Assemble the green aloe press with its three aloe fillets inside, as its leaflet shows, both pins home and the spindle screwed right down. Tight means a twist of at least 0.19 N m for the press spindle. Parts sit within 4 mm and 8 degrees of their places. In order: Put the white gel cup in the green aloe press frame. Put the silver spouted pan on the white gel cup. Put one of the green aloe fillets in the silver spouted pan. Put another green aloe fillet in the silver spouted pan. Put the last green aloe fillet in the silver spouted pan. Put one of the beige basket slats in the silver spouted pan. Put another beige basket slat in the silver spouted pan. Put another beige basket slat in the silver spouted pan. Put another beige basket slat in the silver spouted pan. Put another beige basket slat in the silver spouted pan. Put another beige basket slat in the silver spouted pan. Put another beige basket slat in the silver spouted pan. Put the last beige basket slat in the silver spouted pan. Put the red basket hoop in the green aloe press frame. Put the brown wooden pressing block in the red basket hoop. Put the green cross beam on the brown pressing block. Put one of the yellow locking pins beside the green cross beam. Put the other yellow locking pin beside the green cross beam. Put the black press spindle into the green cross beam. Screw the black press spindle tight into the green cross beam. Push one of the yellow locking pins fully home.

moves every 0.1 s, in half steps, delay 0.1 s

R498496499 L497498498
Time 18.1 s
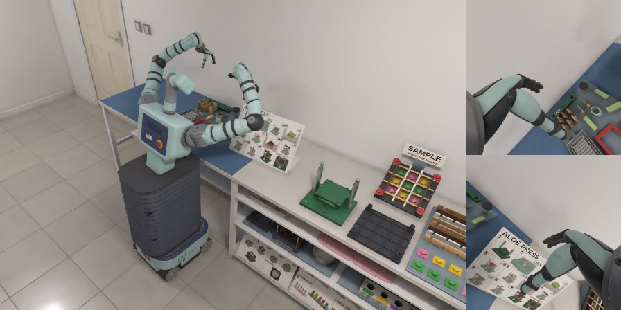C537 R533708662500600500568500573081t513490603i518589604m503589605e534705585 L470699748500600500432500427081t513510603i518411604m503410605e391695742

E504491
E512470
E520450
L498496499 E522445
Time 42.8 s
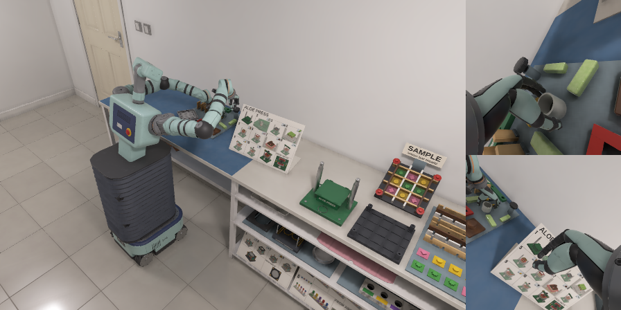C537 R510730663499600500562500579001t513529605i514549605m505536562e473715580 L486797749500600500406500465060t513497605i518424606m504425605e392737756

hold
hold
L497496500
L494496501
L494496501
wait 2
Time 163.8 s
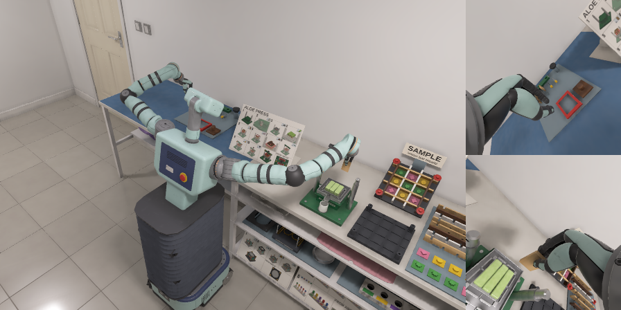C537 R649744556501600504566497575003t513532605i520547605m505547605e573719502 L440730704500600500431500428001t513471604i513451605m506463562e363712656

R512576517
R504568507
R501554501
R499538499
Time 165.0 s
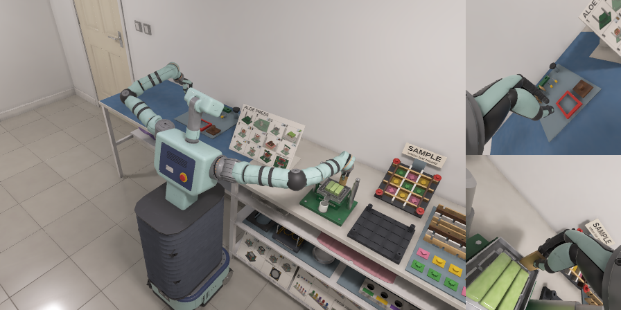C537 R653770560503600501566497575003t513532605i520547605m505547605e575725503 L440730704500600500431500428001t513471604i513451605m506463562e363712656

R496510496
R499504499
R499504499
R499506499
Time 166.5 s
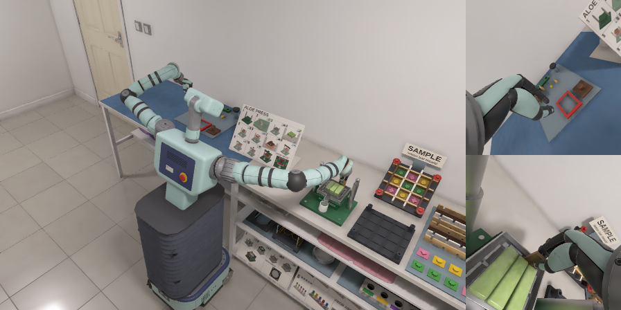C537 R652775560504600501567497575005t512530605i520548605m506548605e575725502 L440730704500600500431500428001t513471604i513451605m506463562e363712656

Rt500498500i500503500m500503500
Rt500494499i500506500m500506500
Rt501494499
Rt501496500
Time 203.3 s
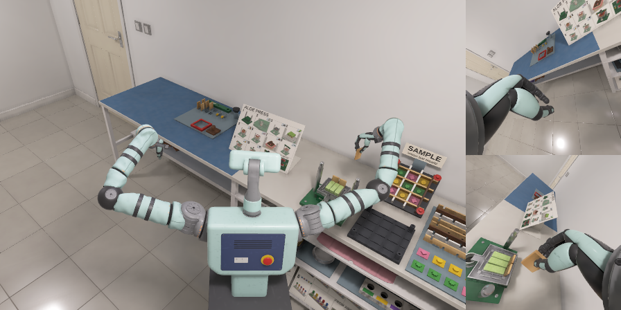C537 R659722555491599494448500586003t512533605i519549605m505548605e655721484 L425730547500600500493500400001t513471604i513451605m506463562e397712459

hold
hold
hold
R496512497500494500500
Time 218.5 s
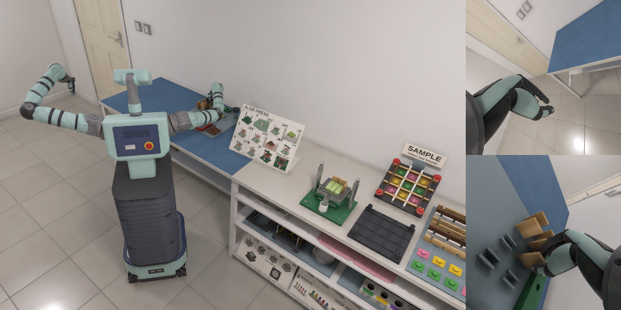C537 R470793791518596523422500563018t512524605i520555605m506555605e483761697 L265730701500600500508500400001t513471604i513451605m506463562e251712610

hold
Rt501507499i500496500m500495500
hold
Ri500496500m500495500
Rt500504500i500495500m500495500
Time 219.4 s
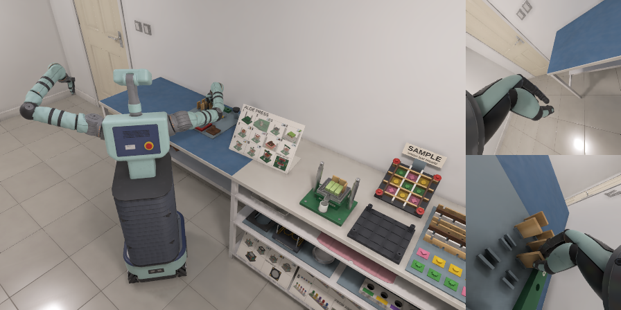C537 R470793791519596523422500563006t513529605i520548606m506548606e483761697 L265730701500600500508500400001t513471604i513451605m506463562e251712610

R500494498t501515495i499496498m499493497
R500486496t502517493i499493497m500492496
R500474496
R500462498t501515494i499492497m499491496
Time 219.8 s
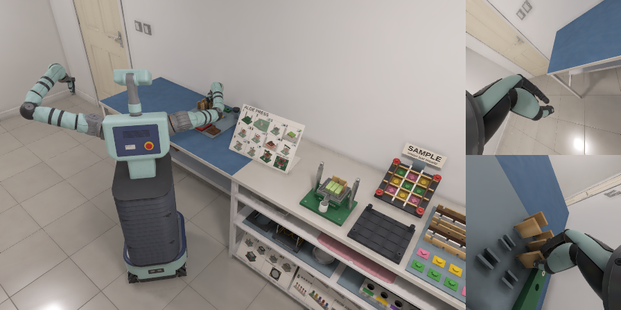C537 R470792791518596523422500563003t513532604i520548605m505547605e483761697 L265730701500600500508500400001t513471604i513451605m506463562e251712610

R500462498
R500470498
R500482498
hold
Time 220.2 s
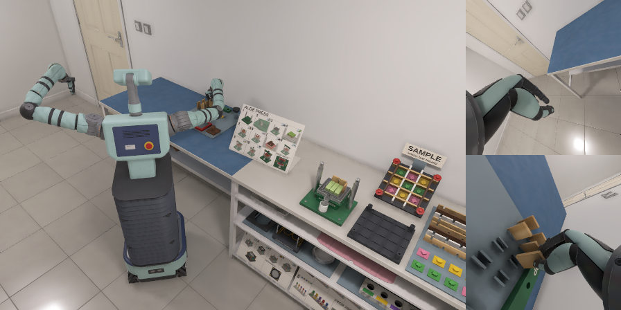C537 R470785791519596523422500563003t513532604i521547605m505547605e483758698 L265730701500600500508500400001t513471604i513451605m506463562e251712610

hold
hold
R502478490500498500500
R507456480500496500500
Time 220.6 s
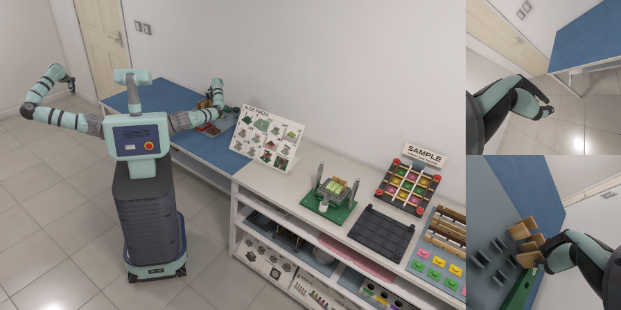C537 R470784791518596523422500563003t513532604i521547605m505547606e483757698 L265730701500600500508500400001t513471604i513451605m506463562e251712610

R511430470500494500500
R511410462500492500500
R513400460502492502500
R513398458500492502500
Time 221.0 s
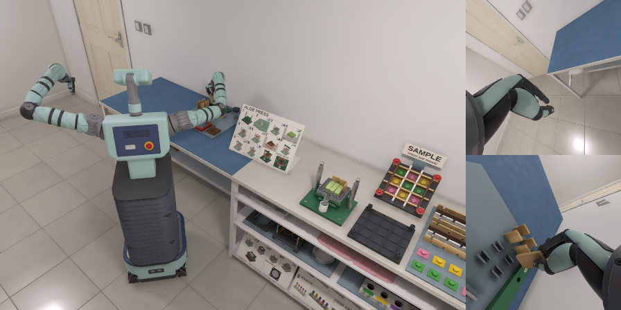C537 R472768785518595524419500559003t513532604i521547605m505547606e488752695 L265730701500600500508500400001t513471604i513451605m506463562e251712610

R513398458500492502500
R513398458500492500500
R515398458500492500500
R515398458500492502500
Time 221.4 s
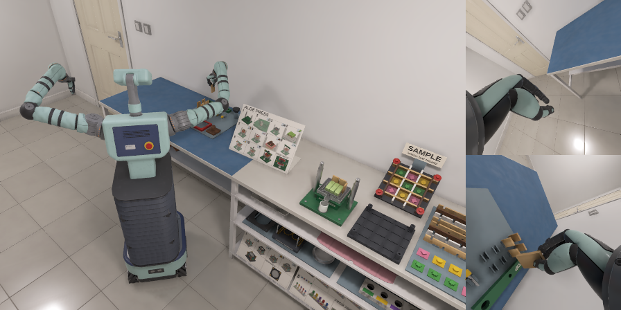C537 R475746776516595526416499554003t513532604i521547605m505547606e492741692 L265730701500600500508500400001t513471604i513451605m506463562e251712610

R513398458500492502500
R513402460500492500500
R511424468500494500500
R507448478
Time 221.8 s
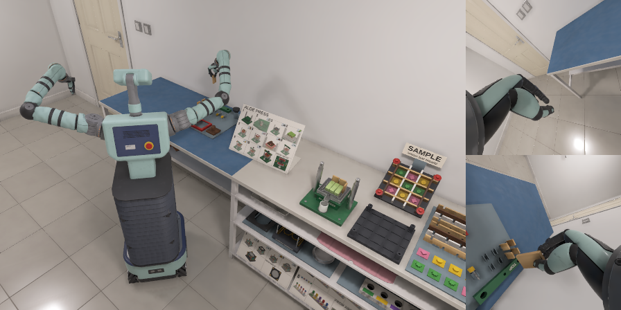C537 R478726768514595527413499549003t513532604i521547605m505547606e493730691 L265730701500600500508500400001t513471604i513451605m506463562e251712610

R502474490498498500500
hold
R500498498500500500500
hold
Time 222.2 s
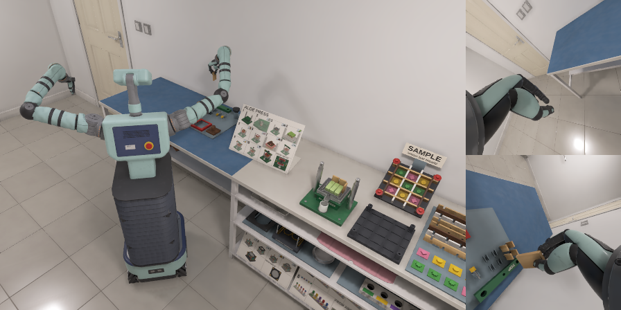C537 R478721766513596526412499548003t513532604i521547605m505547606e492725691 L265730701500600500508500400001t513471604i513451605m506463562e251712610

hold
B495497496
B486491489
Ri497491497 B476485481
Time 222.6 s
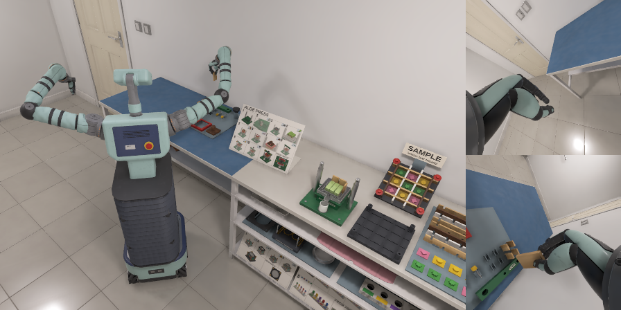C537 R480721765514596526413499549003t513532604i521547605m505547606e493726690 L266730701500600500507499400001t513471604i513451605m506463562e251712610

B466479473
B458474467
B452471463
B448469459
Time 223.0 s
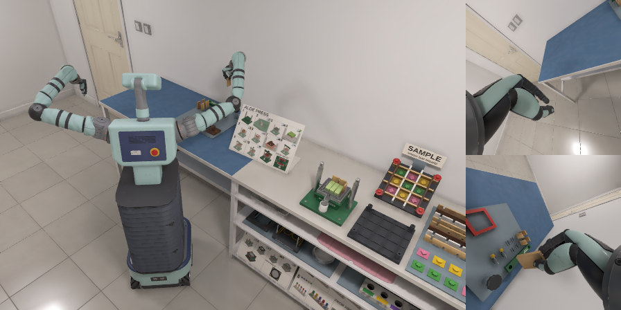C537 R507721740516595525417499556003t513532604i519547605m505547605e510726668 L288729696500600500498500400001t513471604i513451605m506463562e263712607

B446468457
B445468457
B447468459
B451470461
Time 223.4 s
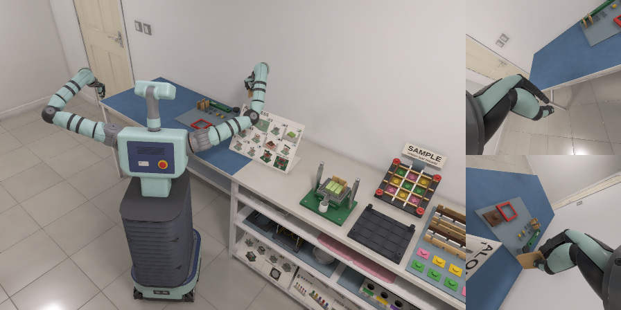C537 R540721702519596523425499566003t513532604i519547605m505547605e534726630 L318729686500600500486500401001t513471604i513451605m506463562e281712602

B457474466
B464479472
B473484479
B483489486
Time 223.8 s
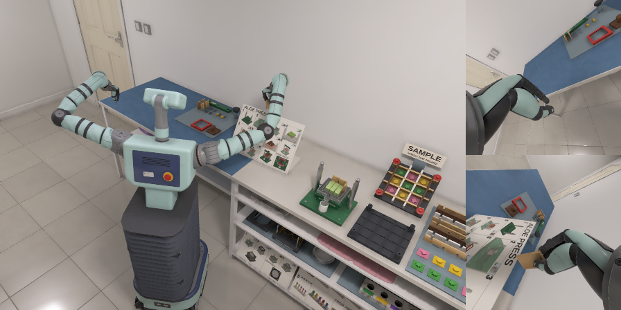C537 R563721670520596521432498573003t513532604i519547605m505547605e550726598 L340729675500600500476500403001t513471604i513451605m506463562e296712596

Rt500515495m500492496 B493495494
B496494495
B492486490
B485476482
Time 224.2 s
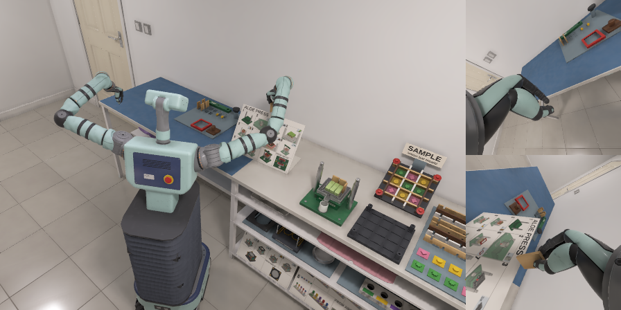C537 R567721663522596520434499575003t512531604i519547605m505547605e554726588 L345731675500600499473499404001t513471604i513451605m506463562e300712594

B478467475
B473459468
R506498489 B469453463
B466449461
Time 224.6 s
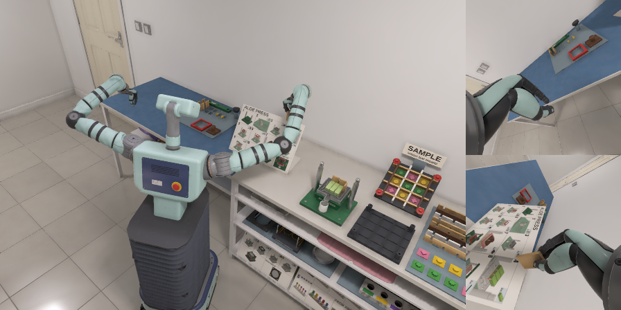C537 R591721636523595519441499581003t512531604i519547605m505547605e569726566 L370729666500600500465500406001t513471604i513451605m506463562e316712591

B465448460
B465448459
B466450460
B469454464
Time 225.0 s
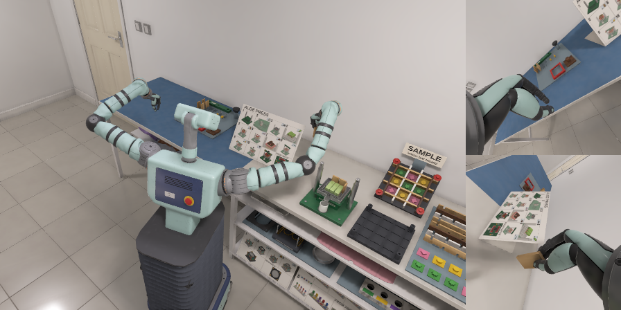C537 R620721595525596516451499587003t512531604i519547605m505547605e590726529 L405730653500600500454500411001t513471604i513451605m506463562e341712584

B473460469
B479468475
B485477482
B492487490
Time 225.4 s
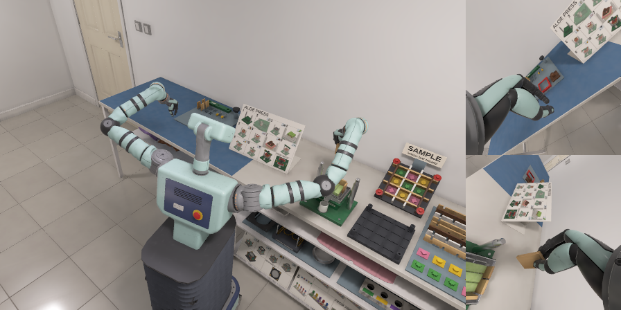C537 R638721563526596514459498591003t512531604i519547605m505547605e602726498 L429729639500600500446500416001t513471604i513451605m506463562e361712577

hold
hold
hold
hold
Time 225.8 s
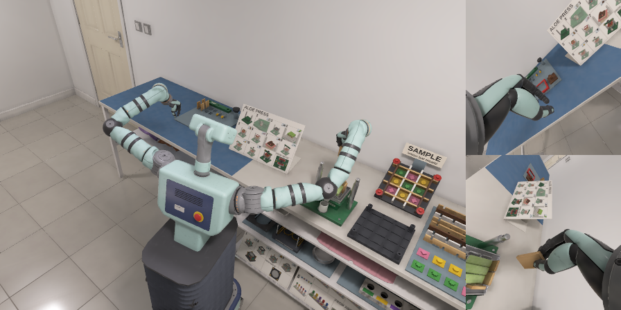C537 R639721561527596513460499592003t512531604i519547605m505547605e605726492 L431730639500600500446500416001t513471604i513451605m506463562e365712576

hold
hold
hold
hold
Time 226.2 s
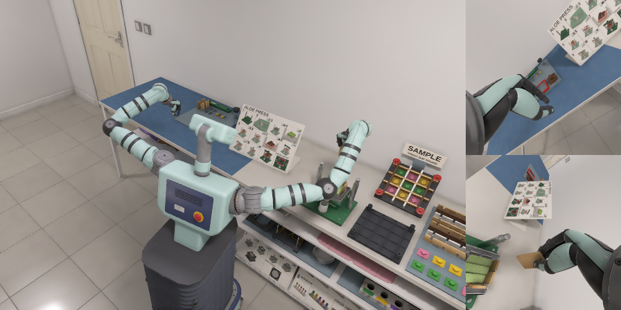C537 R640721560526596513460498592003t512531604i519547605m505547605e605726492 L431729638500600500445500416001t513471604i513451605m506463562e364712576

hold
hold
R503514488500492500500
R508534477503484500500
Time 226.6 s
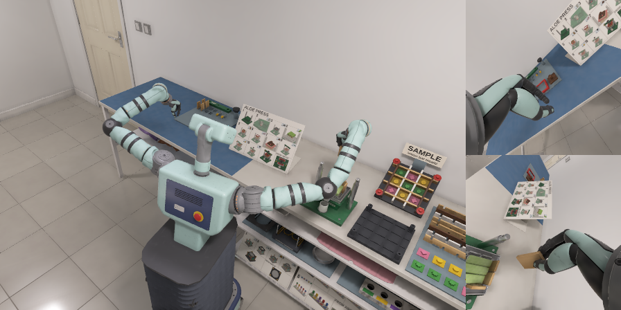C537 R640722560527595513459499591003t512531604i519547605m505547605e605726492 L431730638500600500446500416001t513471604i513451605m506463562e364712576

R512556466504474502500
R518574457504466502500
R520584453503462500500
R520586453501462502500
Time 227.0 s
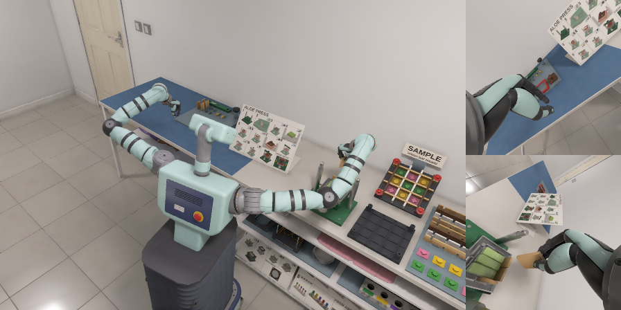C537 R643736553522595521440496580003t512531604i519547605m505547605e606732485 L431730638500600500446500416001t513471604i513451605m506463562e364712576

R520582456501462502500
R516576461501464502500
R510572473501476502500
R505568484
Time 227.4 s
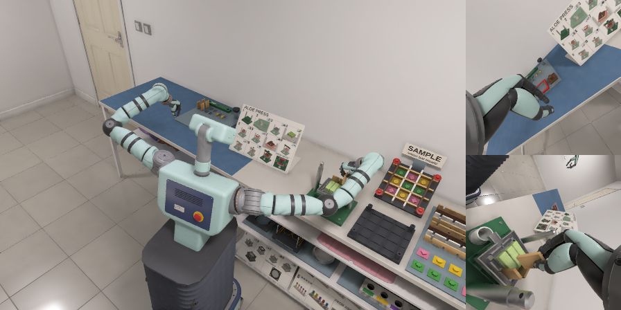C537 R647754544515595528421494561003t512531605i519547605m505547605e606740482 L431730638500600500446500416001t513471604i513451605m506463562e364712576

R500564493
R498556497
R496542501
R496528501
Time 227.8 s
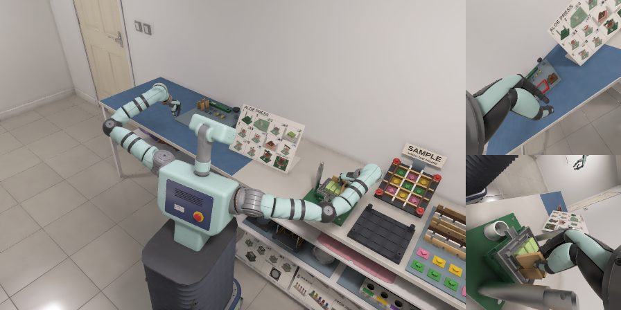C537 R647768543514595529420494560003t512531605i519547605m505547605e605748480 L431730638500600500446500416001t513471604i513451605m506463562e364712576

R496514501
R497502500500498500500
Rt502516494i499493497m500493497
hold
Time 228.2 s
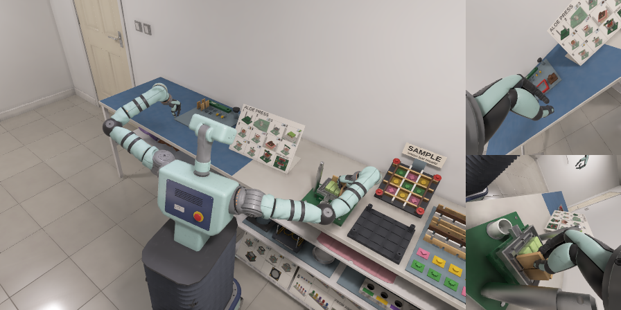C537 R647771543514595529420494559003t512531605i519547605m505547605e605751480 L431730638500600500446500416001t513471604i513451605m506463562e364712576

R496496498500502500500
R494496499497510500500
R496496501496514501500
R497498500498510501500
